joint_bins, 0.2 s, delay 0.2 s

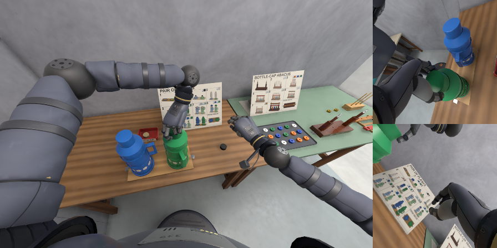R joints 13 60 -39 125 -22 -21 58, 526 -177 1036, 74 19 -65, 47 54 70, 1, tips 15 35 124, 16 59 125, 6 44 74, -10 40 66, -21 39 60. L joints 100 17 -103 88 119 -105 -140, 450 80 1070, 9 -5 -99, 86 -50 10, 59, tips 15 -10 124, 24 -84 125, 6 -84 125, -10 -40 66, -22 -39 60. Torso joints 774. Base. Camera 128 5 1482, 65 5 -75, 7 -100 0

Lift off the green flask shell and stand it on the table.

129 128 127 129 129 127 127 3 128 128 128 128 128 128 128 128 128 128 128 128 128 128 128 128 137 126 126 144 146 171 110 128 117 126 128 134 127 128 134 127 128 128 127 128 128 127 127 128 128 128
